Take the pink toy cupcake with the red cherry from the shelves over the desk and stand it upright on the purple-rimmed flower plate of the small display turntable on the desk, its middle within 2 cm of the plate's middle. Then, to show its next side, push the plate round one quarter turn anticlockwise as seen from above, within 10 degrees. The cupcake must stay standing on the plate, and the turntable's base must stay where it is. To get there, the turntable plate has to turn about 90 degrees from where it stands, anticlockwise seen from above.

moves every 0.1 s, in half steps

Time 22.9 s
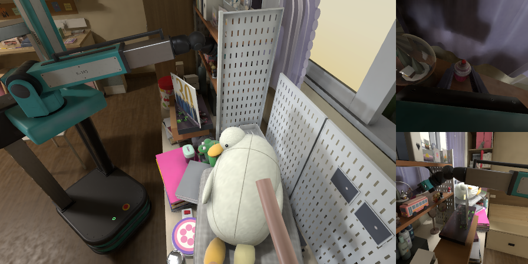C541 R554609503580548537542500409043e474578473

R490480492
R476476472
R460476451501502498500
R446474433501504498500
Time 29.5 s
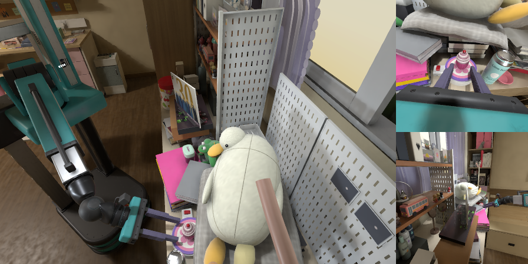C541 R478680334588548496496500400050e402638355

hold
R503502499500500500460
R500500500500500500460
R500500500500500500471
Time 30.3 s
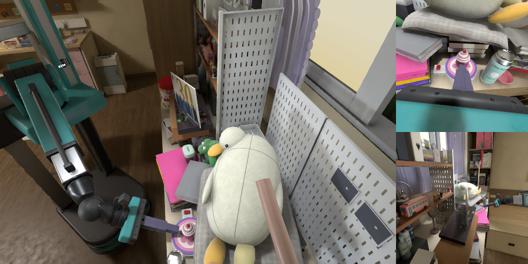C541 R478681334588548497496500400000e402639355

hold
R501500503501500503500
R502504518508504507500
R504508536516508510500
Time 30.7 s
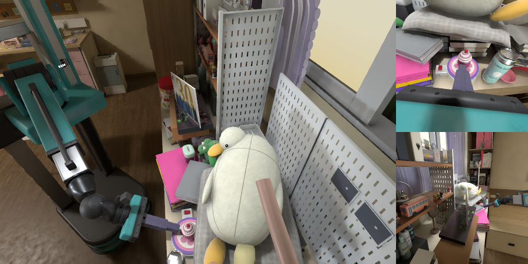C541 R478681336586551497494504400000e403638356

R507508545519510511500
R508510543519510513500
R509516529512506509500
R508520514
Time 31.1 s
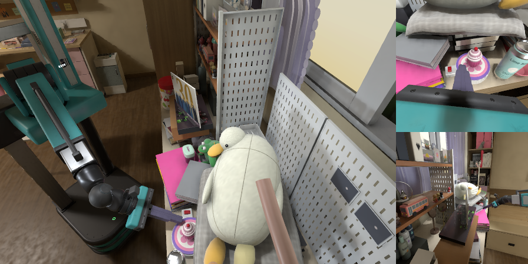C541 R480684344582557498488514402000e407636363

R505520504
R502516501
hold
R499506497
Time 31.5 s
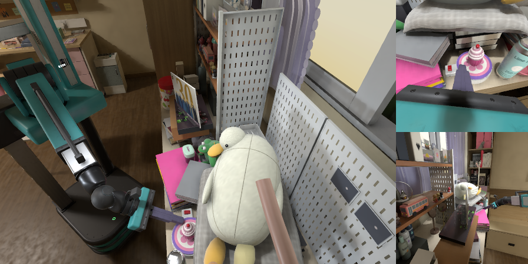C541 R480686344582557498488514402000e407638363

R494506493
R490506488
R489506483
R489506479
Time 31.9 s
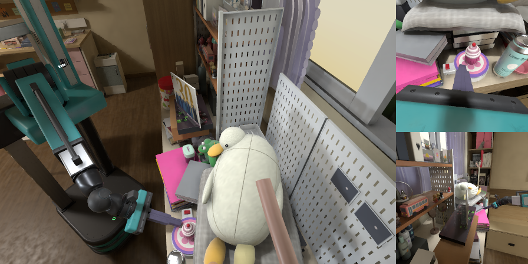C541 R478686341582557498488514402000e406638361

R489506472
R491506467
R496506464
R500506464
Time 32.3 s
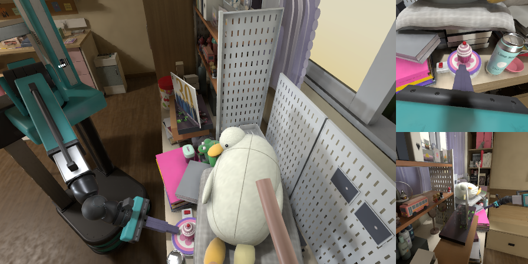C541 R477686335582556498488514402000e405638355

R506506466
R510506467
R513506471
R513506475
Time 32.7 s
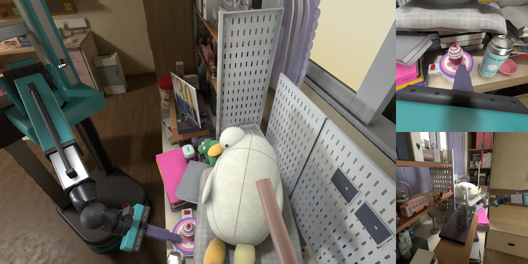C541 R479686328582557498488514402000e407639349

R513506481
R512504485
R508496490
R501482496
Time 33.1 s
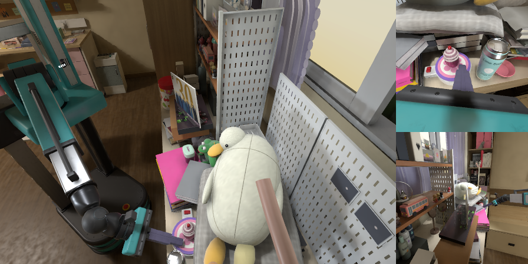C541 R481686326582557498488514402000e409639346

R490458505
R479438511
R472430519
R470434525
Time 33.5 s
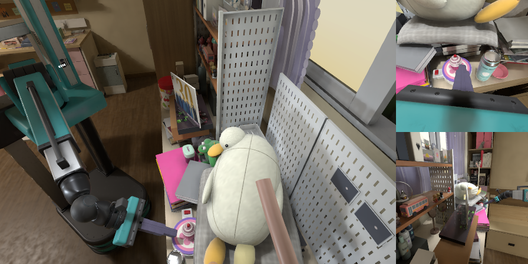C541 R476673329582557498488514402000e405628349

R481460517
R493486506
hold
hold
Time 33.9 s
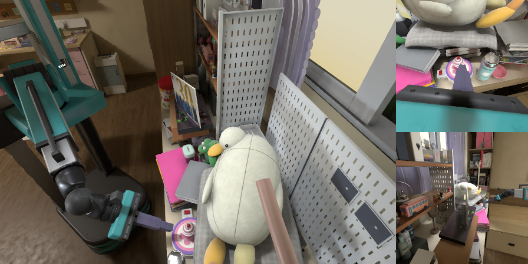C541 R475669330582557498488514402000e403624352

R510482508492508504500
R520462516485518507500
R525446524479524511500
R524440528478526513500
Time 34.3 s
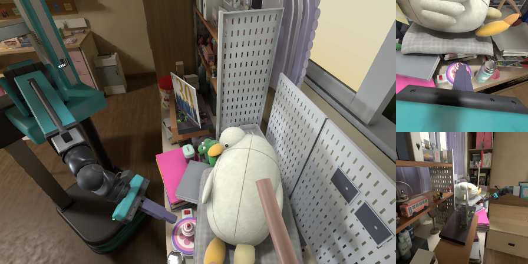C541 R479661334577561480474501403000e407616363

R522440527479524511500
R520446527480522508500
R518450528482520508535
R515450533484520509500
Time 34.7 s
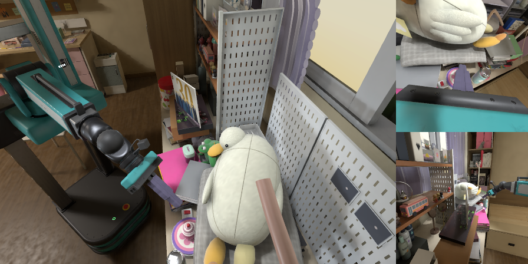C541 R483649340567562460460485410000e415605382

R515450535485518512500
R513448541485518512500
R512442549484522513500
R508436560483522513500
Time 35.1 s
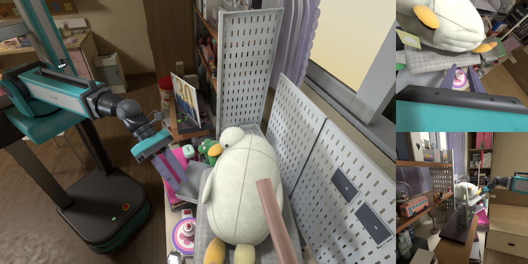C541 R485637351554563444449471419035e424595399

R504432570483522511500
R500432577484522509500
R498434582483522506500
R494438585484520503500
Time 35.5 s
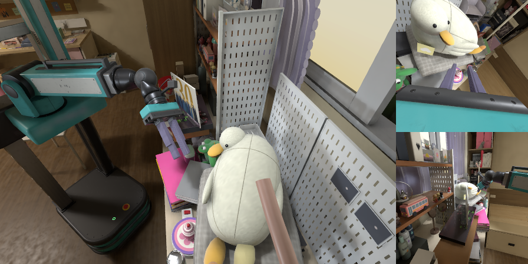C541 R485624366542558430440460431035e432585421

R492440586485518499500
R489442588484518496500
R488446591486518493500
R487448593485516488500
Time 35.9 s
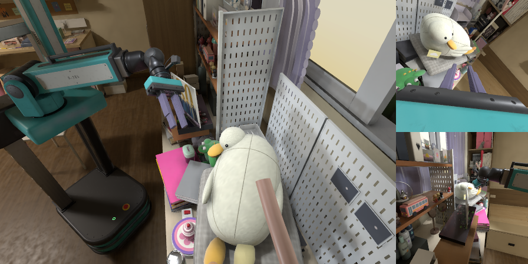C541 R483609388532547418429455446035e435580443

R484450594484514486500
R484454596483514481500
R487460600483512477500
R489466600482508474500
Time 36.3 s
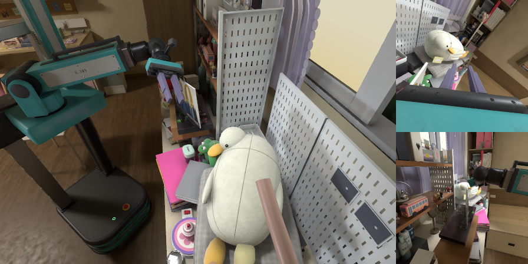C541 R479599409530531410418461459035e434580465

R488470602481504472500
R489476605481502470500
R489482607482498468500
R490490607482496468500
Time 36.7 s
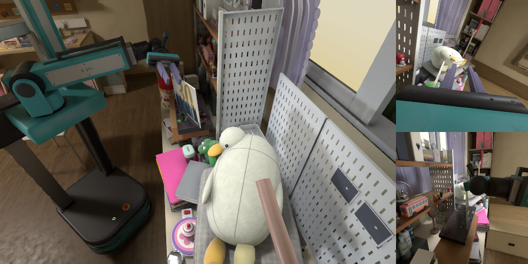C541 R477594432535510407410476463035e430587486

R489496607481494470500
R489502607481492470500
R487512606482492472500
R487522604484492475500
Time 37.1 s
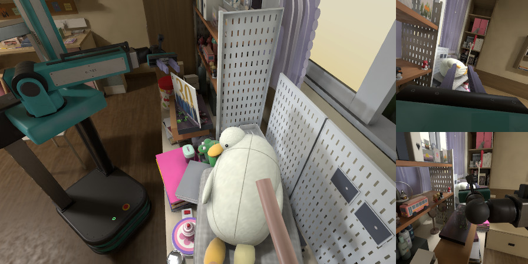C541 R473595456540489409408492461035e425599504

R486530601487490478500
R484536596489492483500
R483540581493496489500
R487540565496498492500
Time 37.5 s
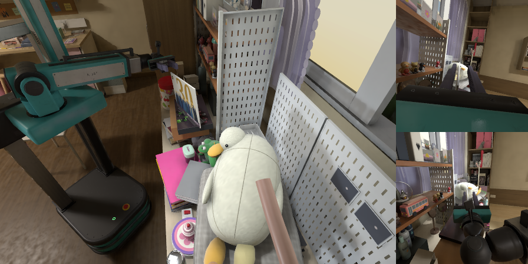C541 R470601474543478412410499457035e421613520

R489536547498498495500
R491526531
R494514515
hold
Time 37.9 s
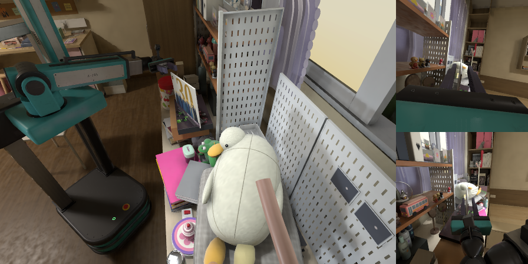C541 R468606482543476413410501456035e420619526

hold
hold
hold
R505518493
R507534486501500498500
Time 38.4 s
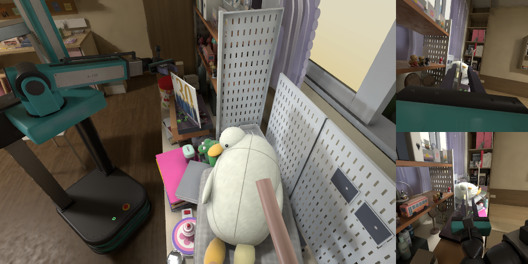C541 R469609481543476413410501456035e420620526

R509542482
R508542484500500500481
R507536488
R505526491
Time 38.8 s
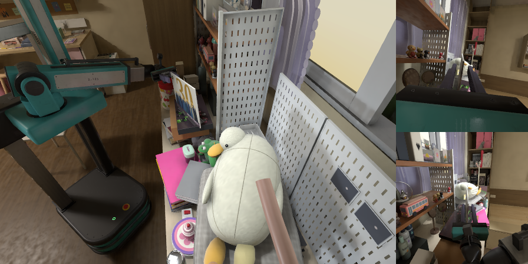C541 R470617477543476413410502456035e422627523

R502514494
R501504498
R500500500
R500500500500500500484
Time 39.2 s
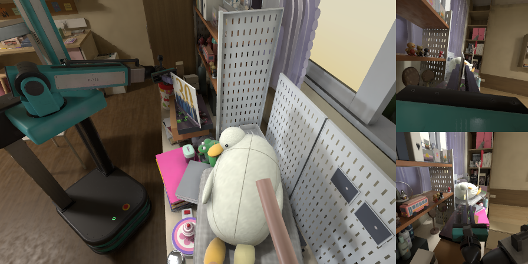C541 R470618477543476413410502456006e422629523

hold
hold
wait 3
R500492500
R500482500
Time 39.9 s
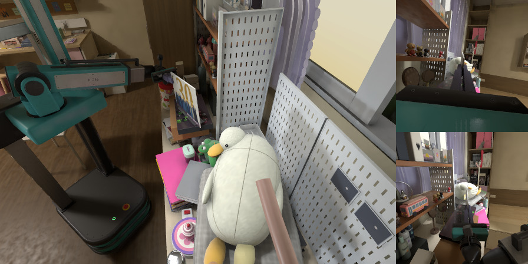C541 R470617477543476413410502456004e422628523

R498464506502500494500
R495450513505498487500
R494438523508498477500
R493434531511496470500
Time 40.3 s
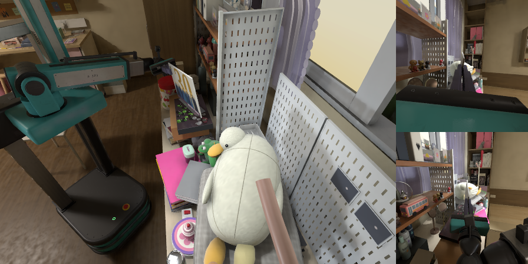C541 R469606481541477412412515455004e422619526

R493436536512496466500
R494438534513496464500
R500442530513496464500
R503448527513494464500
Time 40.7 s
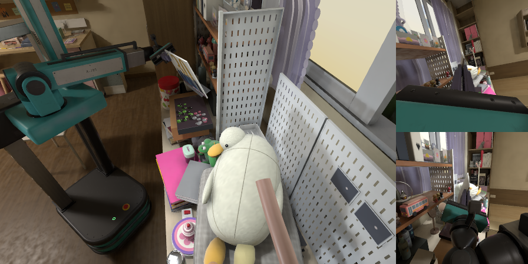C541 R469593488538477410421542456004e423609533

R507456522512494466500
R511462517512494468500
R514468514511494470500
R515472512510494472500
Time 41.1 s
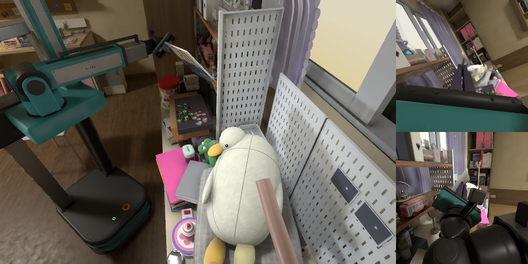C541 R471586492536477410435563458004e427602538

R520474509513494471500
R526476510514494469500
R531478507513492471500
R538482507514492473500
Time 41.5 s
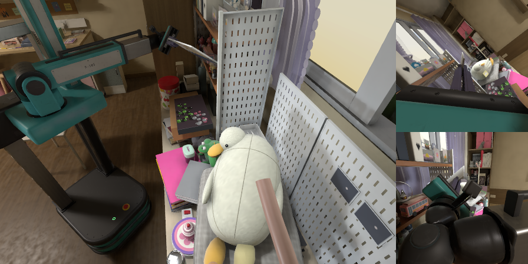C541 R477581494536479409452580463004e432596540

R546486508515492476500
R557490508516490480500
R567496508511490493500
R573500505505492504500
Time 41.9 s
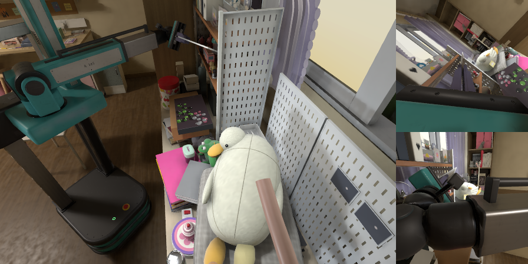C541 R490580495540485410462587469004e441591542

R564500500500494511500
R550500497496494516500
R537500497492496516500
R532500495490498516500
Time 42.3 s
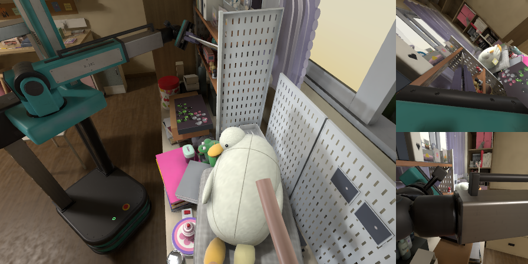C541 R500580495544488411454582465004e449590542

R531500497490496516500
R531500497492496516500
R530500498490496516500
R530502498490494516500
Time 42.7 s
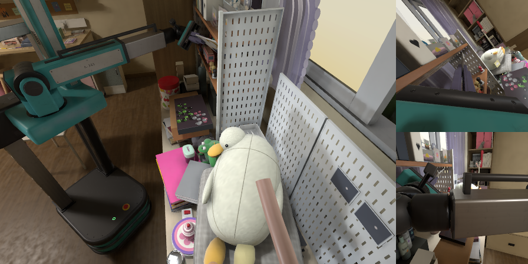C541 R507580494548488413445573459004e453590540

R530502500490494516500
R526502499487496517500
R523502500487498519500
R519502501487498517500
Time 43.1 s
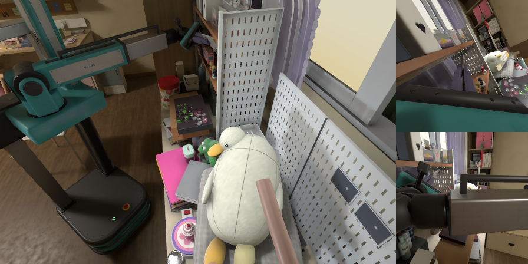C541 R512581494552488416438562452004e455591539

R516498502489498517500
R516496502489500519500
R518494502491502520500
R519492505491504520500
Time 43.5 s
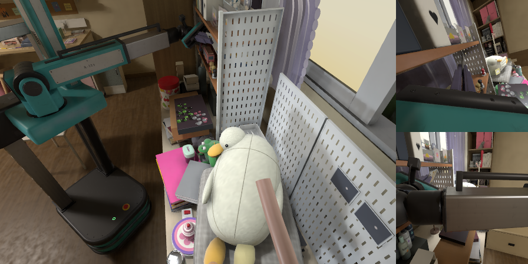C541 R517580495554490416428547448004e458589539

R517490506489504519500
R513492505489504517500
R510496502490504516500
R508496501491504514500
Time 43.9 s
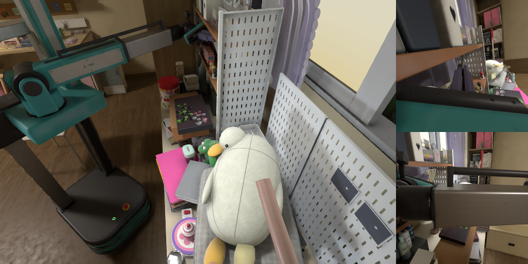C541 R519579496552491415422534448004e462587541

R506496502491504514500
R506496502491504514500
R506498502491502514500
R506498502491502514500
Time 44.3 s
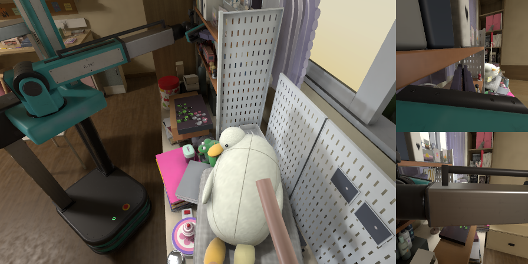C541 R521579496551491415417521448004e464586542

R504498501493504514500
R504498501493504514500
R506498502491502514500
R504498500491502514500
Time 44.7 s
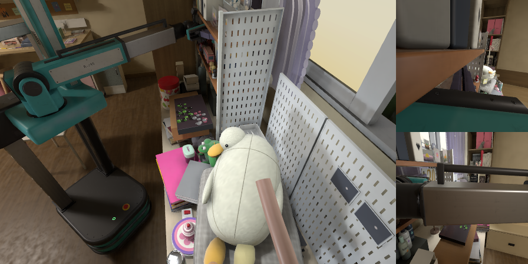C541 R521578497550492414414510449004e466585543

R504498500491504514500
R504500501492502510500
R503504499496500505500
R500508496499500504520
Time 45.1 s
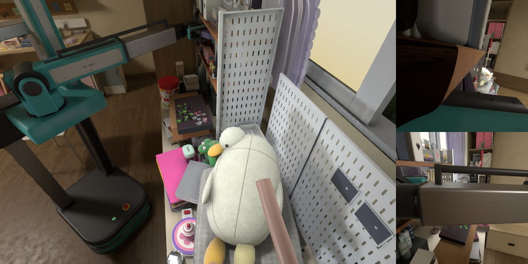C541 R522579496549493413413500451004e467586543

hold
R500502500
hold
hold
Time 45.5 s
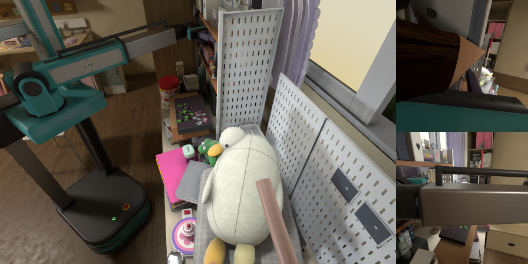C541 R522580496549493413413500451024e467586543

hold
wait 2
R489500517
R478502537
R470506540501496503500
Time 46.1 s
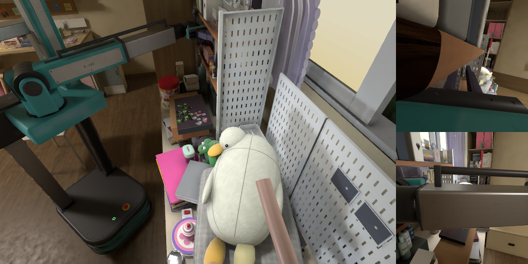C541 R520580500549493413413500451024e465586546

R463508531502490505500
R447510517505482508500
R430514504510478514540
R418514491514480514540
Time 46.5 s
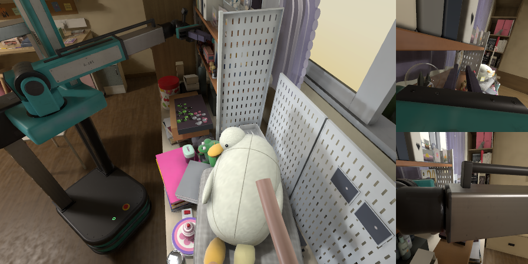C541 R509582505560500420420496441024e448585545

R416510480517484513540
R422508475519490511540
R431506474517494511540
R444504477514496507540
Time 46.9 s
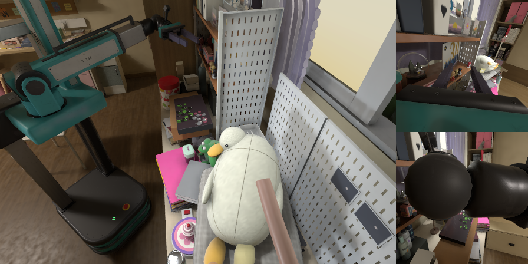C541 R492584500566515427426498433064e427577535

R458502482511498504540
R478502490508500503540
R493500495503500503540
R501500498499500502540
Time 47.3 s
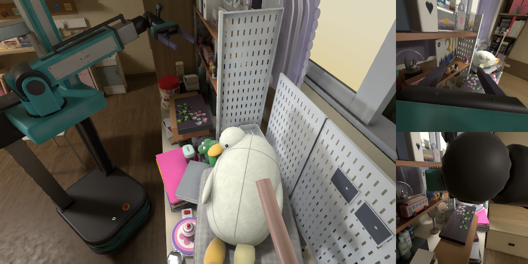C541 R486585498567521429427500431105e421574531

R500500500500502500523
hold
hold
hold
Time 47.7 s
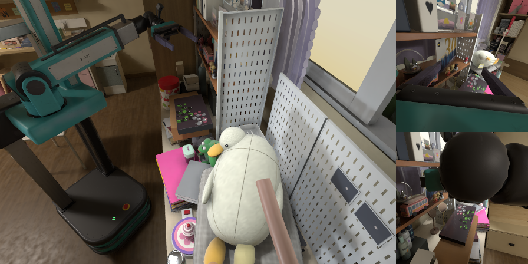C541 R486585498566521428427500432128e421574531

hold
hold
hold
hold
